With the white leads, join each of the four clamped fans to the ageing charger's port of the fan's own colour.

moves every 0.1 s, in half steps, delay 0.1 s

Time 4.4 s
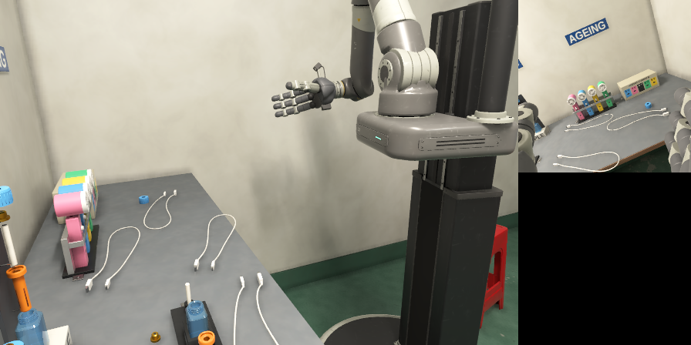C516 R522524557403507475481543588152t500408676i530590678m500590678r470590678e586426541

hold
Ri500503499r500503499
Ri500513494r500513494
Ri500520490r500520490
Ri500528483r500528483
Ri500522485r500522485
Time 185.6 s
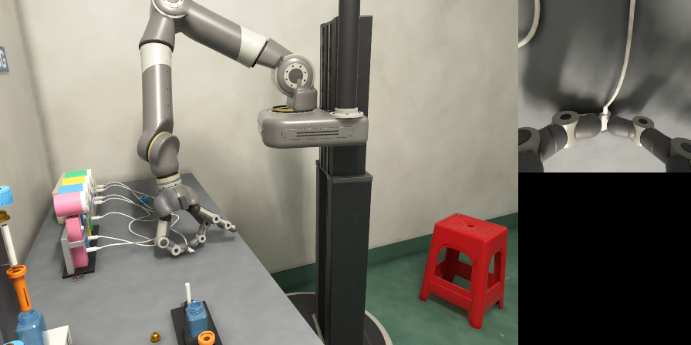C516 R451613462520598493580488559005t500484658i530625657m500513659r470625657e441459516

R489500512494498509500
R490502514494498506500
R493504512
R495506510
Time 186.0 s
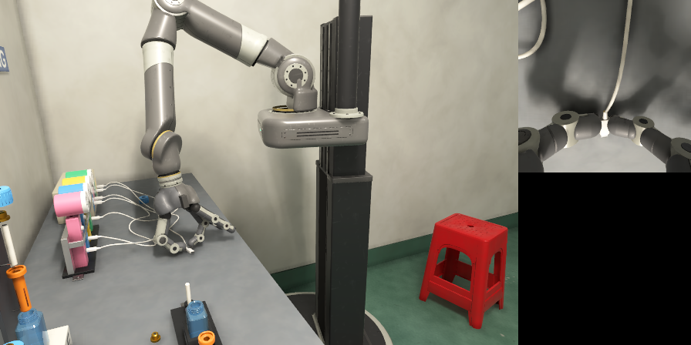C516 R449613464516598490579494561005t500484658i530625657m500513660r470625657e442457517

R497506507
R500506500
hold
R502502499
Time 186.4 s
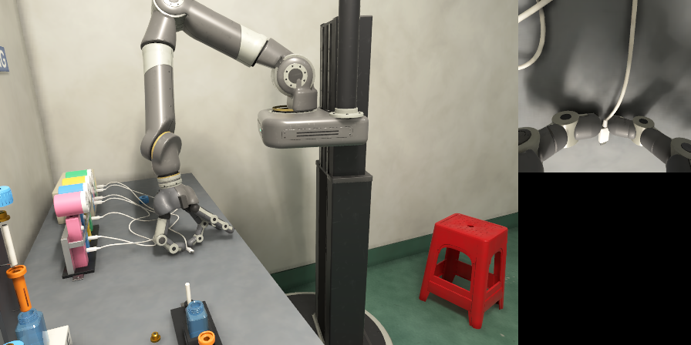C516 R448614465516598490579493561005t500485658i530625657m500513660r470625657e442458517

R502504499
hold
hold
hold
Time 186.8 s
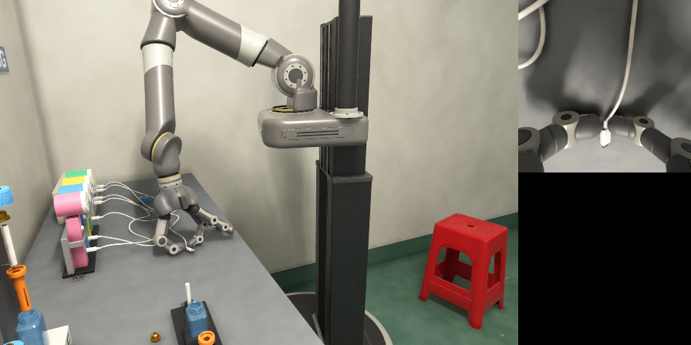C516 R448614465516598490579494561005t500485657i530625657m500513660r470625657e442458517

Rt500503501m500496500
Rt500504501m500495500
Rm500495500
Rt500504501m500495500
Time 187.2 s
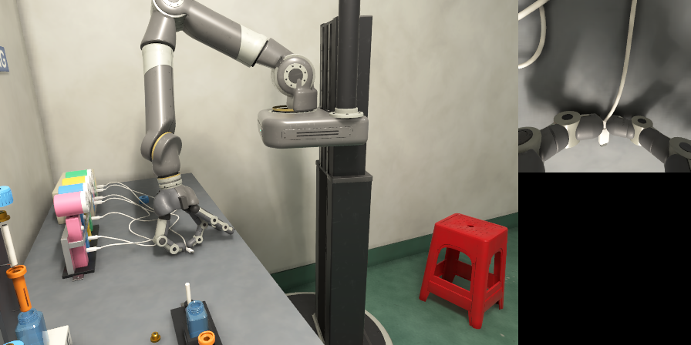C516 R448614465516598490579494561000t500487658i530625657m500511660r470625657e442458517

Rt500499500m500494499
Rt500500499m500497498
Rt500503498i500498502m500494496r500498502
Ri500496504r500496504
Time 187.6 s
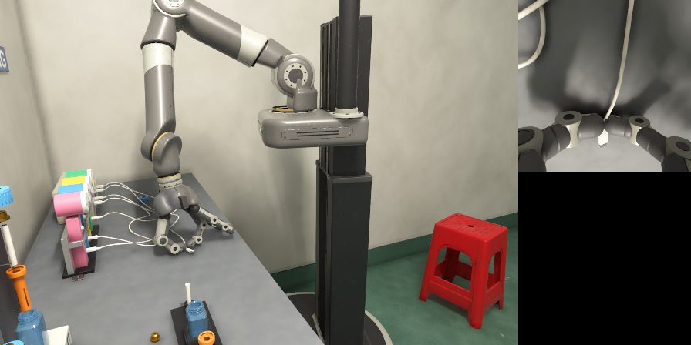C516 R448614465516598490579494561000t500487658i530625657m500509661r470625657e442458517

Ri500494505m500494497r500494505
Ri500495504r500495504
Rt500504498i500495504m500493496r500495504
Ri500493505m500492496r500493505
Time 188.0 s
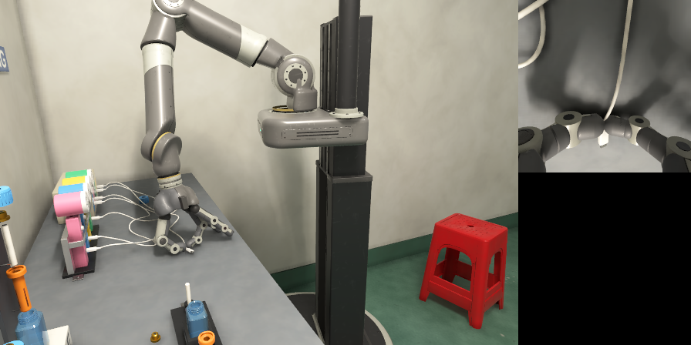C516 R448614465516598490579494561000t500488657i530618662m500509660r470618662e442458517

Rt500505498i500492506r500492506
Ri500493505m500491495r500493505
R500496500m500492496
R500488500t500503499i500498501m500495498r500501499
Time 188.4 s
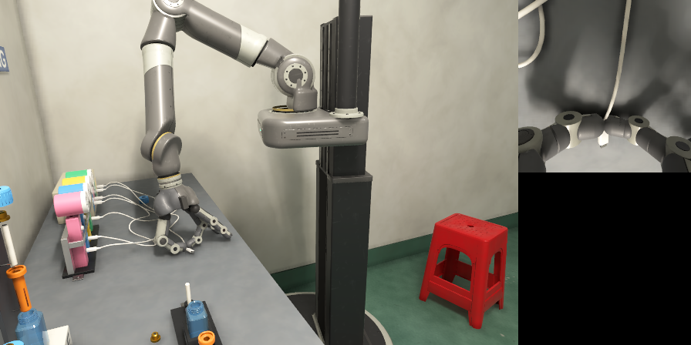C516 R448614465516598490579493561000t500488658i530615665m500508660r470610668e442458517

R500474500r500503497
R501466502i500503498m500495497r500505496
R500476500i500503498
Ri500501499
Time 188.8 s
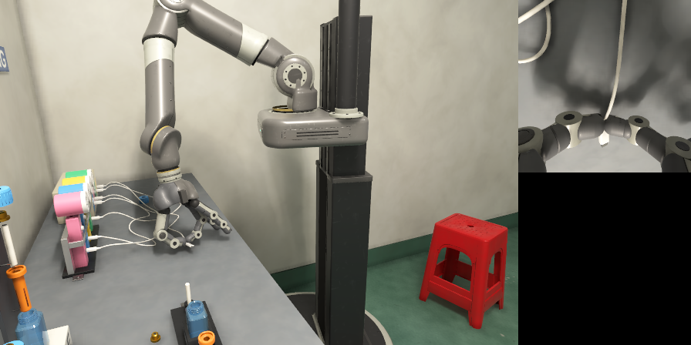C516 R448608466516598490579494561000t500488658i530614666m500509660r470613666e444454520

Rr500500501
Ri500499501r500499501
Ri500507495r500507494
Ri500512490r500509492
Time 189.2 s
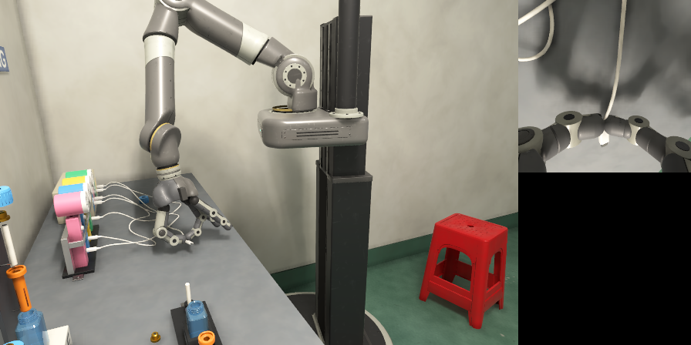C516 R448608465516598490579493561000t500488658i530614665m500509660r470614666e444454520

Rr500512490
Rr500507494
hold
hold
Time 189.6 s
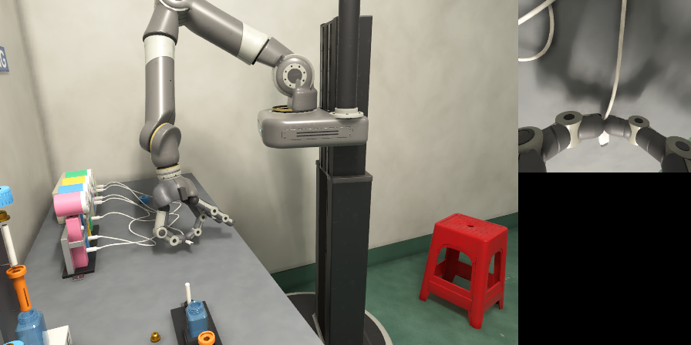C516 R448608465516598490579493561000t500488658i530626656m500509660r470626656e444454520

hold
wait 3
R488476508491512494500e503492546
R475452514485526488500e505490599
R465446523481538486500e507498624
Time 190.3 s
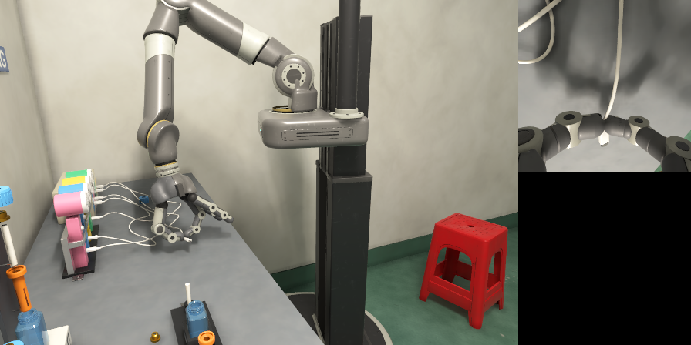C516 R446603466518597483584493553000t500488658i530626655m500509660r470626655e444452530

R460452526478548485500e512504628
R455462527481554489500e518508619
R455470530485558491500
R455478530486558493500
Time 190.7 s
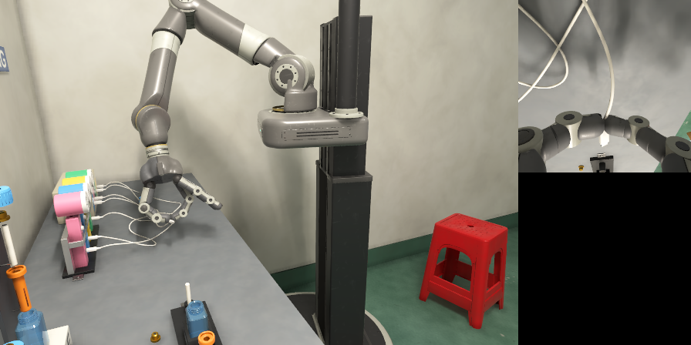C516 R436594472516592463598490517000t500488658i530626655m500509660r470626655e448453554

R454486528488558496500
R451492527491558497500
R451496527493558497500
R448500527498558497500
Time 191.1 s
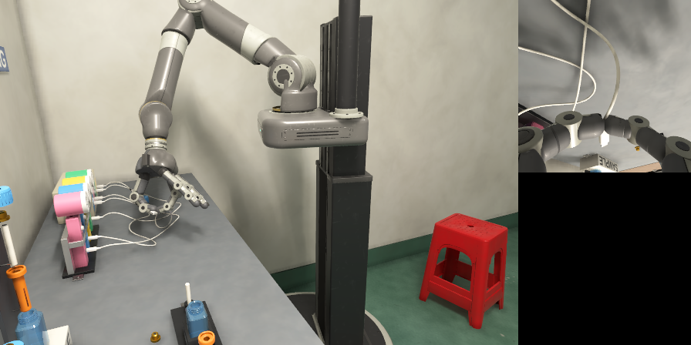C516 R425592478499589453596487474000t500488658i530626655m500509660r470626655e453451561

R445504526501558497500
R442508524502558496500
R439512523505556492500
R433518522505556490500
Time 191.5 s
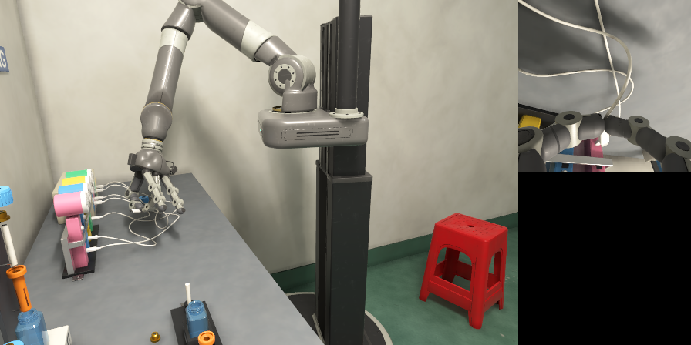C516 R412593483484590459574483435000t500488658i530626655m500509660r470626655e453447553

R431526519507556488500
R429534515509548485500
R428538511510536482500
R439536506509520485500
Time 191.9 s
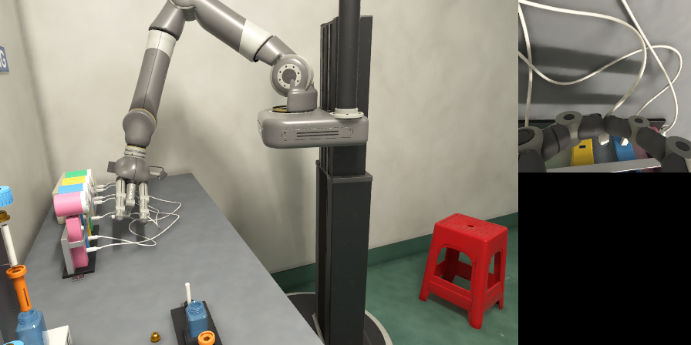C516 R396601487482594470543480412000t500488658i530626655m500509660r470626655e447450538

R458528501507506488500
R480514499
R494504499502498499500
hold
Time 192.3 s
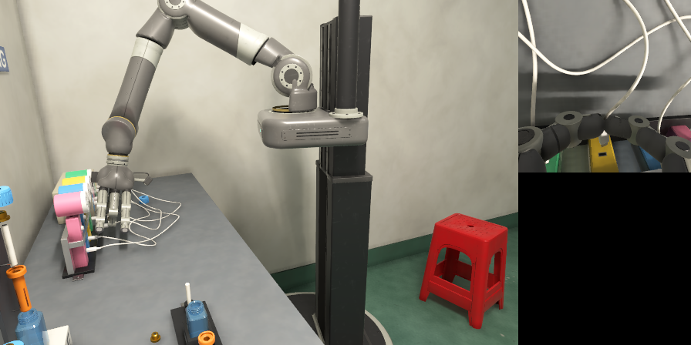C516 R390605487487595473540481410000t500488658i530626655m500509660r470626655e443455534

hold
R492500498504500502500
R484500494506502506500
R485500491
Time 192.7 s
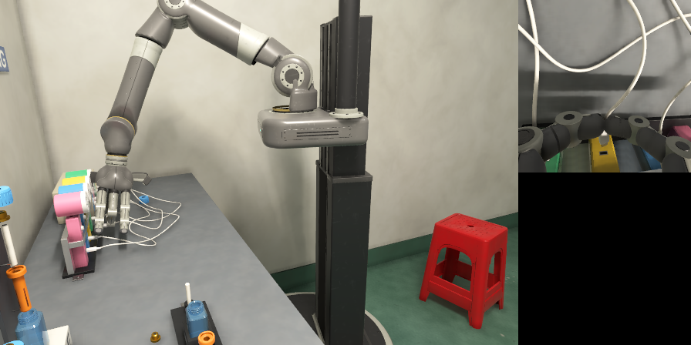C516 R388605486485596476540484410000t500488658i530626655m500509660r470626655e443454530

R487500494
R490500499e498502487
R494500499e500502488
R498502497e499502496
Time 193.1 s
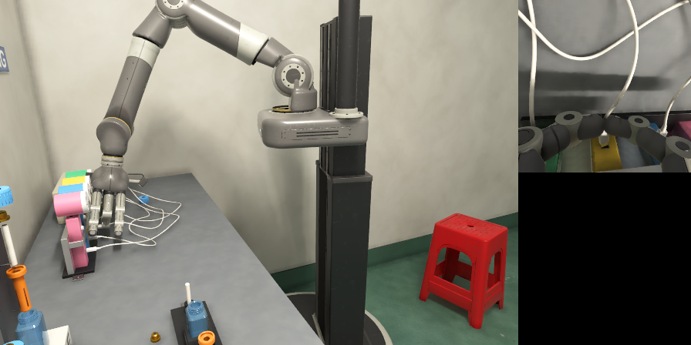C516 R386605486484596476540484410000t500488658i530626655m500509660r470626655e443455528

R496500498e499502498
R496498498e499500498
R498496497500498500500
R498492494500498500500
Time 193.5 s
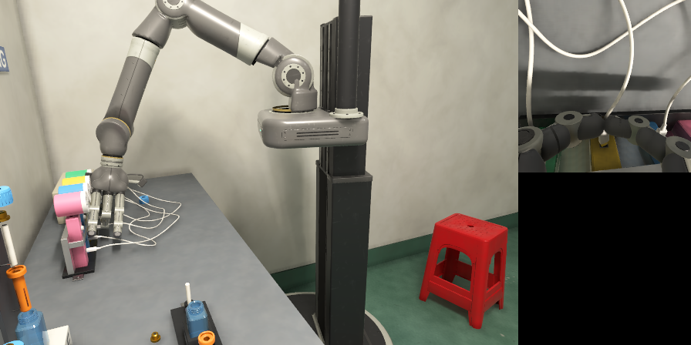C516 R386605485483596476540484410000t500488658i530626655m500509660r470626655e443455528

R497492495
R497494495500500500500
hold
hold
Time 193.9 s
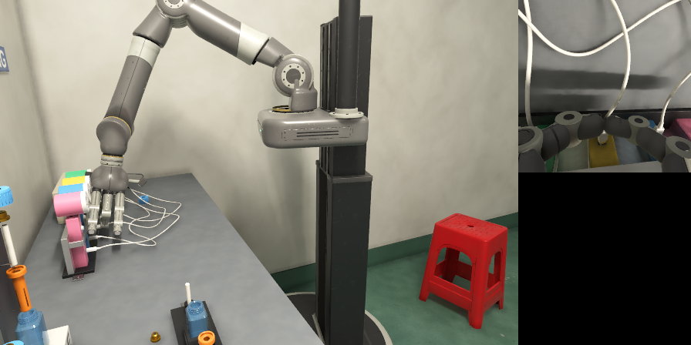C516 R386604485483595476540484410000t500487658i530626655m500509660r470626655e443454528

R495496496498498501500
R492496495495496503500
R488496493494496506500
R483494492493496507500
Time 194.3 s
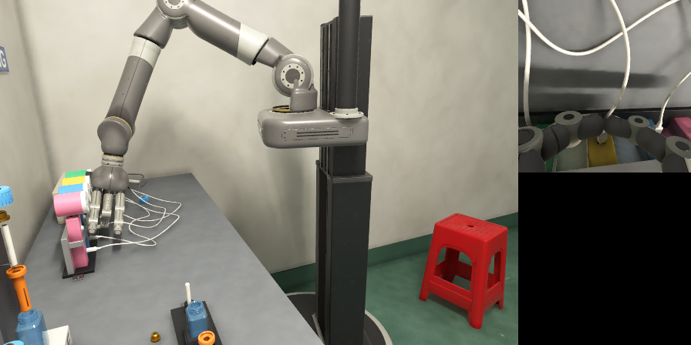C516 R386604485482594473542482411000t500487658i530626655m500509660r470626655e443455531

R478492488494496506500
R474492486
R474490486
R474490486
